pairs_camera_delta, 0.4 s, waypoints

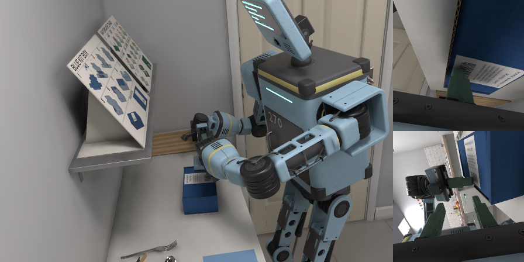R 42 80 1562, 13 57 -81, 8 81 58, 50. L 52 175 1483, 6 55 84, -100 8 2, 0. Base. Camera 1759, -11 -90 -43

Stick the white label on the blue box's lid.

R: position x=-1 y=+0 z=+0 | L: position x=-16 y=-23 z=-53 rotation rx=-0.2 ry=+0.1 rz=-0.1 grip=+40 | base forward=+0 left=+0 turn_left=+0.0
